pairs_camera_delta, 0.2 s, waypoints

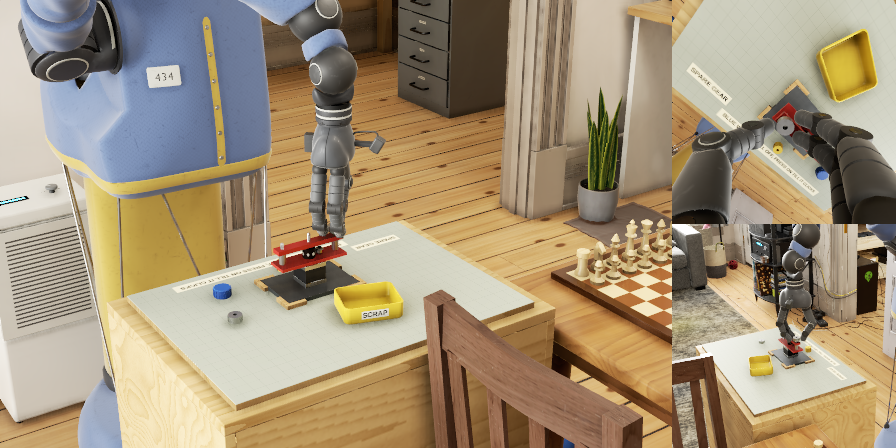R -2 -7 1912, 1 91 41, -25 39 -88, 24, tips 0 -24 177, 15 23 178, -15 23 178. Camera 894, -1 -91 -41

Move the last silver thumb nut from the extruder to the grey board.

position x=+2 y=+0 z=+1 rotation rx=+0.0 ry=+22.9 rz=+10.3 grip=+1 thumb thumb_x=+0 thumb_y=+1 thumb_z=+0 index index_x=+0 index_y=-1 index_z=+0 middle middle_x=+0 middle_y=+0 middle_z=+0
